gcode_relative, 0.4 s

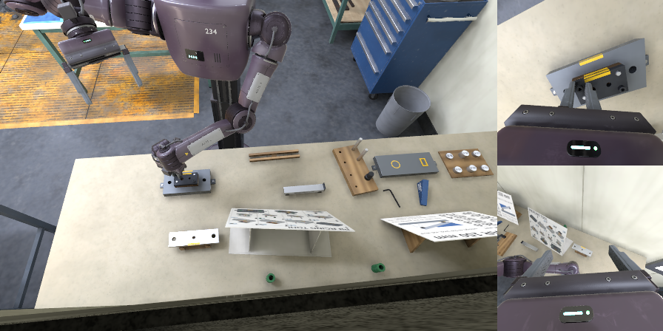R 451 -128 1477, 57 49 -65, 69 -72 6, 110. L 400 -124 921, 0 0 -100, 19 98 0, 19. Base. Camera 836 254 1922, -47 -6 -88, -16 99 2

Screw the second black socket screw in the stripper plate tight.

T2 G91 G1 X0.2 Y0.4 Z0.2 A0.0 B-0.2 C0.6 S0.4
